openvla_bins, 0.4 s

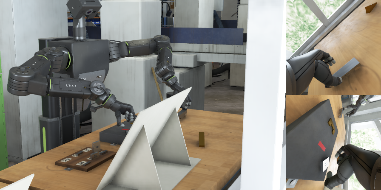R -54 128 1702, 40 86 -33, 77 -12 63, 30, tips 13 10 91, 13 69 91, 5 36 62, -9 34 55, -18 33 50. L 189 53 2079, 0 98 19, -92 -7 39, 44, tips 12 -11 104, 18 -67 106, 3 -68 105, -10 -68 102, -23 -69 92. Base. Camera 525, -1 -98 -19

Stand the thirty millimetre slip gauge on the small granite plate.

128 128 128 116 181 133 95 128 128 128 128 128 128 128 128 128 128 128 128 128 128 128 128 128 128 128 128 128 139 128 128 128 128 128 128 128 128 128 128 128 128 128 128 128 128 128 128
